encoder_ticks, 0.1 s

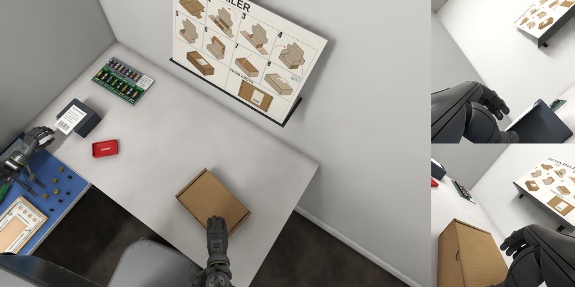R joints 6 79 -67 133 -48 -36 103, 345 -213 143, 38 17 -91, 82 39 42, 56, tips 13 5 104, 18 74 105, 3 74 105, -10 74 102, -23 76 91. L joints 18 60 -77 44 63 72 23, 450 511 85, 82 -19 -54, -53 13 -84, 26, tips 12 -20 105, 18 -59 105, 3 -58 106, -10 -59 102, -23 -61 92. Torso joints 831. Base. Camera 276 -251 1112, 34 13 -93, 36 -93 0
2120,2947,1290,3558,1502,1638,3216,56,13,5,104,18,74,105,3,74,105,-10,74,102,-23,76,91,2258,2727,1172,2551,2766,2866,2308,26,12,-20,105,18,-59,105,3,-58,106,-10,-59,102,-23,-61,92,831,0,0,2048

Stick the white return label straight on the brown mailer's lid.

2120,2947,1291,3558,1502,1638,3216,56,13,6,104,18,74,105,3,74,105,-10,75,102,-23,75,92,2278,2698,1168,2508,2753,2861,2326,26,12,-20,105,18,-58,105,3,-58,106,-10,-59,102,-23,-61,92,831,0,0,2048
